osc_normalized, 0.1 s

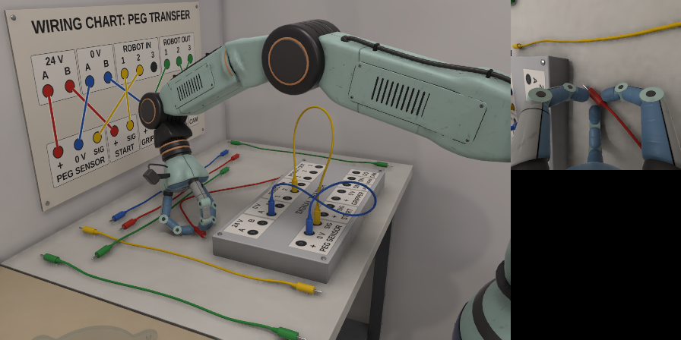R 518 -97 7, -45 34 -82, 66 -49 -57, 21, tips 0 -19 133, 17 8 132, -17 8 132. Base. Camera 139 612 436, 33 -87 -36, -94 -35 -1

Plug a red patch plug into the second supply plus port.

[0.000, 0.000, 0.000, 0.000, 0.000, 0.000, 0.83, 0.000, 0.000, 0.000, 0.000, 0.000, 0.000, 0.000, 0.000, 0.000, 0.000, 0.000, 0.000]
